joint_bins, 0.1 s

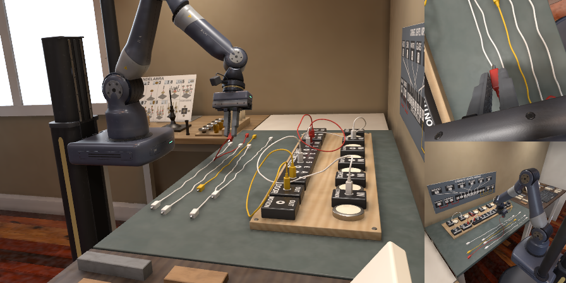R joints -1 34 99 -32 52 -64, 463 -87 942, 0 -41 -91, -100 8 -3, 12. Torso joints 525. Base. Camera 815 -1194 1187, -34 91 -22, 94 33 -7

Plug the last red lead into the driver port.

122 128 120 145 133 123 0 128 128 128 128
